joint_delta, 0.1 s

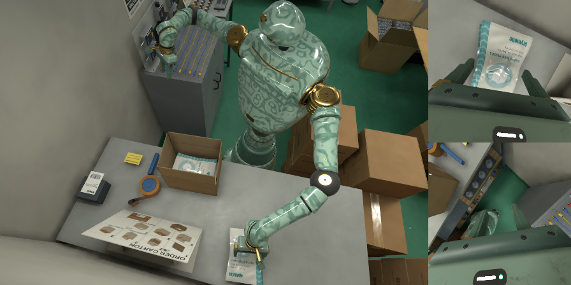R joints 61 85 -41 124 -130 114 -1, 377 -404 355, 26 0 -96, 0 -100 0, 50. L joints 81 48 -104 60 -122 68 49, 574 474 118, 22 22 -95, 73 -68 2, 104. Torso joints 449. Base. Camera 696 420 1148, -29 -39 -87, -79 62 -2

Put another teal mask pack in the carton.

R500499500499499500499500 L476477507461510478491500 B500500500
